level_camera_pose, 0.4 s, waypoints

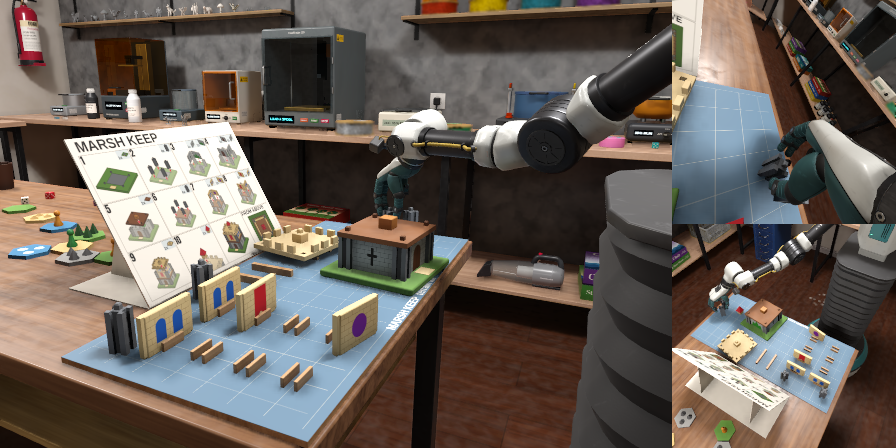R 125 292 1141, 0 100 0, -41 0 91, 39, tips 15 20 125, 24 74 125, 6 74 125, -10 40 66, -22 39 60. Base. Camera 357, 0 27 96, 100 0 0
R531573535500600500459500591039t500500500i500500500m500500500r500500500l500500500 B500500500

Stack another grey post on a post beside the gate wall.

R531574535500600499458501591033t500506500i500495500m500495500r500500499
